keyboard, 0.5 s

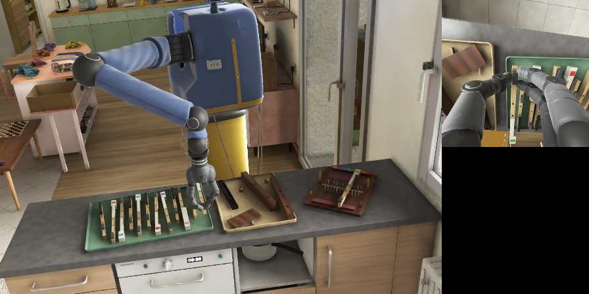R -152 1018 1522, -2 100 -1, -99 -3 -16, 4, tips 0 -15 176, 15 12 178, -15 12 178. Base. Camera 1131, -4 45 89, 100 8 0

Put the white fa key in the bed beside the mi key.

> d74 r55 w9 e5 x4 B 0 0 0.1
